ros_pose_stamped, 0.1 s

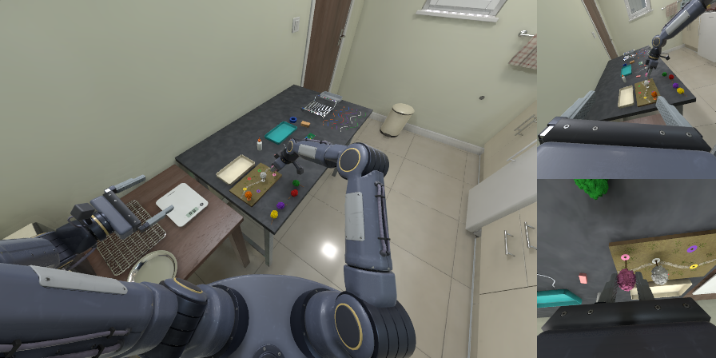R 682 -13 70, 31 39 -87, -79 62 0, 31. L 334 337 318, 83 -50 -24, -55 -71 -43, 110. Camera 49 3 741, 64 2 -77, 3 -100 0
right_pose: {position: {x: 0.6821, y: -0.0133, z: 0.0700}, orientation: {x: -0.422, y: 0.869, z: 0.113, w: 0.232}}
right_gripper: {position: 0.0311}
left_pose: {position: {x: 0.3338, y: 0.3368, z: 0.3181}, orientation: {x: 0.690, y: -0.377, z: 0.618, w: 0.026}}
left_gripper: {position: 0.1100}

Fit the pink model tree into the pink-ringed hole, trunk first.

right_pose: {position: {x: 0.6820, y: -0.0137, z: 0.0694}, orientation: {x: -0.423, y: 0.869, z: 0.112, w: 0.233}}
right_gripper: {position: 0.0262}
left_pose: {position: {x: 0.3340, y: 0.3366, z: 0.3181}, orientation: {x: 0.689, y: -0.377, z: 0.618, w: 0.026}}
